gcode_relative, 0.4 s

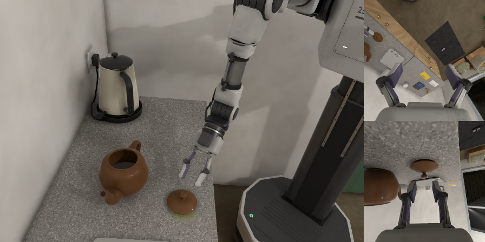R 665 -175 874, 74 20 -64, -26 97 0, 38. L 680 248 1266, 0 0 -100, 0 100 0, 96. Camera 1092 173 1477, -58 -55 -60, -72 69 7

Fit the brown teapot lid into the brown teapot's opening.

T1 G91 G1 X28.6 Y8.0 Z-25.0
